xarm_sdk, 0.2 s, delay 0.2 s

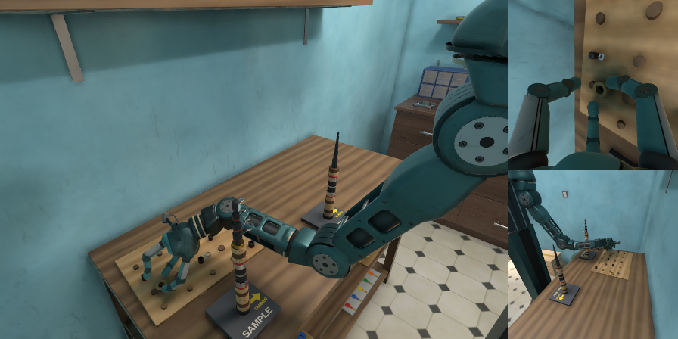R 606 213 46, 27 56 -78, -51 -61 -61, 46, tips 0 -31 153, 28 16 152, -27 15 153. Base. Camera 110 446 625, 53 -69 -49, -80 -60 -3
arm.set_servo_cartesian([605.8, 213.1, 45.7, -142.1, 6.9, -34.9])
arm.set_gripper_position(262)
arm.move_thumb(0.0, -30.7, 152.6)
arm.move_index(27.7, 16.0, 152.3)
arm.move_middle(-26.6, 15.3, 152.7)
base.move(0.0, 0.0, 0.0)

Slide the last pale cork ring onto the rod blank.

arm.set_servo_cartesian([610.6, 222.1, 33.5, -142.0, 6.8, -34.9])
arm.set_gripper_position(257)
arm.move_thumb(0.0, -30.8, 152.5)
arm.move_index(26.2, 15.7, 152.2)
arm.move_middle(-27.0, 15.0, 152.4)
base.move(0.2, 0.0, 0.0)
